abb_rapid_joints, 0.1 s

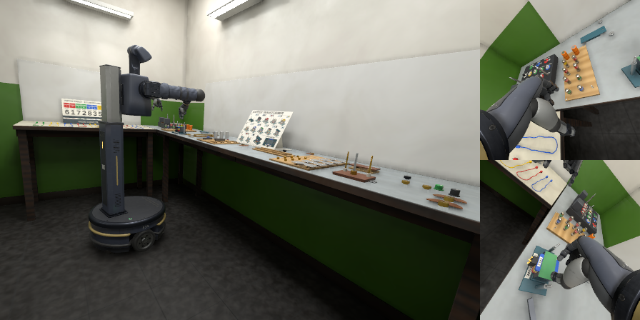R joints 91 17 -89 88 94 -53 -5, 522 96 969, 0 2 -100, 25 97 2, 16, tips 15 25 125, 15 68 125, 6 43 74, -10 40 66, -21 39 59. L joints 67 90 -53 125 73 -75 45, 454 395 1027, 0 0 -100, -99 -15 0, 62, tips 15 5 125, 15 -99 126, 6 -44 74, -10 -40 66, -21 -39 60. Torso joints 651. Base. Camera -721 -1656 1025, 76 62 -19, 64 -76 8
T_ROB_R: MoveAbsJ [90.7,16.6,-89.1,87.9,94.2,-53.3,-5.5], vmax, fine, tool0;
T_ROB_R: g_MoveTo 15.6;
T_ROB_R: Set_thumb [15.1,25.0,124.6];
T_ROB_R: Set_index [15.4,67.8,125.4];
T_ROB_R: Set_middle [6.1,43.4,74.1];
T_ROB_R: Set_ring [-10.0,40.1,65.7];
T_ROB_R: Set_little [-21.3,39.2,59.4];
T_ROB_L: MoveAbsJ [67.5,89.8,-53.1,124.6,72.6,-74.9,44.9], vmax, fine, tool0;
T_ROB_L: g_MoveTo 61.9;
T_ROB_L: Set_thumb [14.6,5.5,124.5];
T_ROB_L: Set_index [14.9,-99.2,125.6];
T_ROB_L: Set_middle [6.2,-43.6,74.0];
T_ROB_L: Set_ring [-9.8,-40.1,65.9];
T_ROB_L: Set_little [-21.0,-38.7,59.9];
Set_torso [651.2];
Set_base [0.0,0.0,0.0];

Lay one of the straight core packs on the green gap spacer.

T_ROB_R: MoveAbsJ [93.0,21.4,-92.0,95.0,85.2,-51.6,12.6], vmax, fine, tool0;
T_ROB_R: g_MoveTo 21.2;
T_ROB_R: Set_thumb [15.2,21.1,124.6];
T_ROB_R: Set_index [15.0,72.5,125.5];
T_ROB_R: Set_middle [6.0,43.7,73.9];
T_ROB_R: Set_ring [-10.1,40.1,65.8];
T_ROB_R: Set_little [-21.1,39.2,59.5];
T_ROB_L: MoveAbsJ [67.5,89.8,-53.1,124.6,72.6,-74.9,45.0], vmax, fine, tool0;
T_ROB_L: g_MoveTo 61.2;
T_ROB_L: Set_thumb [14.7,5.0,124.5];
T_ROB_L: Set_index [15.0,-98.8,125.5];
T_ROB_L: Set_middle [6.2,-43.6,74.1];
T_ROB_L: Set_ring [-9.8,-40.0,65.9];
T_ROB_L: Set_little [-20.8,-38.7,59.9];
